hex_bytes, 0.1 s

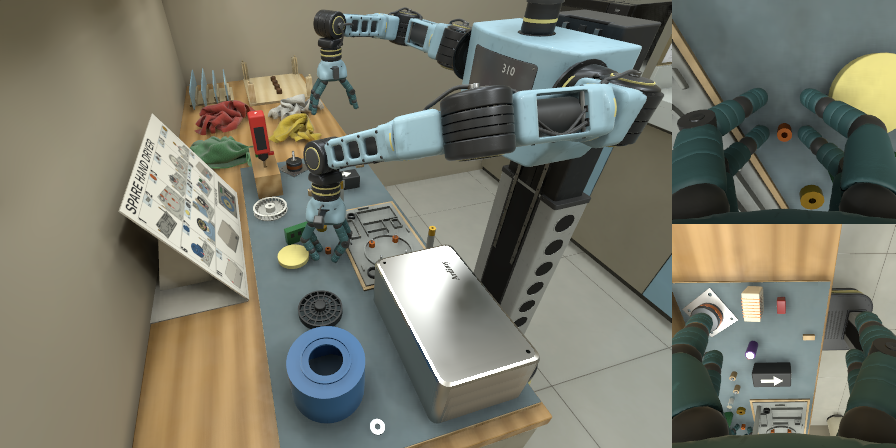R -20 397 1092, 1 100 0, 96 -1 27, 112, tips 19 -66 131, 19 66 131, -19 66 131, -19 -66 131. L -37 549 600, -3 98 -20, -99 0 16, 25, tips 19 20 131, 19 -21 131, -19 -21 131, -19 21 131. Base. Camera 1440, -2 62 79, 100 3 0

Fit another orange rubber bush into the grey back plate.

800800800800800800000800800800800800800800800800800800800800800800800800800DD7800800800800800800800800800800800800800800800
